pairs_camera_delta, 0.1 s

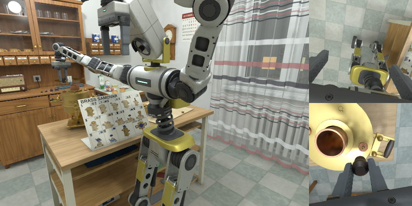R -632 -168 1267, 0 96 27, -66 21 -73, 27. L -116 -154 541, 1 96 27, -62 -21 76, 110. Base. Camera 524, -1 -96 -27

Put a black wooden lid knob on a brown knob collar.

R: position x=+1 y=+0 z=+0 rotation rx=-0.1 ry=+0.0 rz=+0.1 grip=-27 | L: position x=+1 y=+0 z=+0 rotation rx=+0.0 ry=+0.0 rz=+0.1 | base forward=+6 left=+0 turn_left=+0.0
